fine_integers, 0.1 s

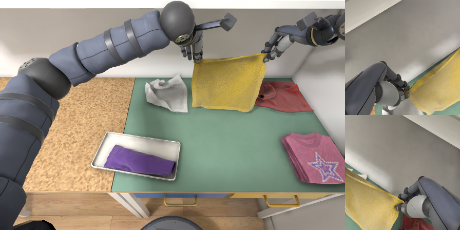R 638 -259 1088, 14 25 -96, 96 22 20, 0, tips 15 42 125, 23 53 126, 4 52 126, -13 47 121, -28 49 109. L 619 -35 1087, 18 -22 -96, -98 6 -20, 0, tips 15 -37 125, 22 -50 125, 4 -50 126, -12 -47 121, -28 -49 109. Base. Head 5 52. Camera 125 6 1402, 61 5 -79, 9 -100 0
63779,-25865,108827,-18895,-24177,-4414,0,1478,4163,12541,2286,5346,12643,395,5161,12607,-1281,4717,12119,-2784,4864,10927,61893,-3545,108705,20953,-22766,4455,0,1452,-3689,12529,2249,-4974,12547,400,-5019,12598,-1250,-4699,12138,-2770,-4893,10917,0,0,0,863,9064

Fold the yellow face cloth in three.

66274,-25706,108736,-18946,-24323,-4698,0,1737,6553,11592,1994,3927,12088,465,4437,12271,-1279,4755,12116,-2788,4931,10917,64442,-3369,108656,21030,-22912,4715,0,1715,-6186,11558,1972,-3680,12012,459,-4322,12237,-1245,-4681,12114,-2769,-4888,10918,-10,0,-11,854,9059
